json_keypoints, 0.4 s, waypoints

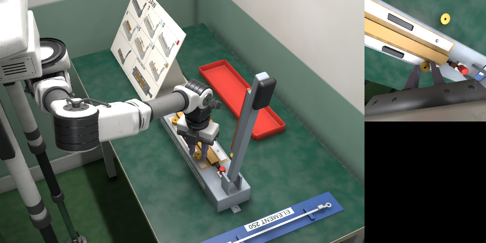R 612 -177 89, 1 0 -100, 74 -68 1, 28. Base. Camera 359 -1028 1055, 17 71 -69, 96 -27 -3
{"arm": {"points": [611.5, -176.6, 209.3, 594.4, -160.5, 89.1, 629.9, -193.3, 89.4]}, "base": [0.0, 0.0, 0.000]}

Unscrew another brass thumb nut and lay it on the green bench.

{"arm": {"points": [611.7, -176.2, 209.7, 598.6, -163.1, 89.6, 625.9, -189.9, 89.8]}}
